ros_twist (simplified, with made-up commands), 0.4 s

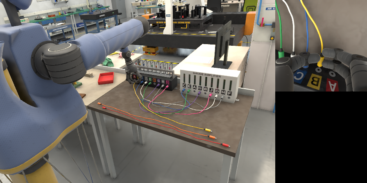R 880 74 39, 8 -17 -98, -14 97 -18, 3, tips 0 -14 158, 15 11 159, -15 12 160. Base. Camera -346 -898 779, 70 55 -47, 57 -81 -10

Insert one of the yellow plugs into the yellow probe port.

twist: {linear: {x: 0.035, y: 0.000, z: -0.008}, angular: {x: -0.01, y: 0.03, z: 0.01}}
gripper: {position: 0.000}
thumb: {thumb_x: 0.000, thumb_y: 0.000, thumb_z: 0.000}
index: {index_x: 0.000, index_y: 0.000, index_z: 0.000}
middle: {middle_x: 0.000, middle_y: 0.000, middle_z: 0.000}
cmd_vel: {linear: {x: 0.000, y: 0.000}, angular: {z: 0.000}}
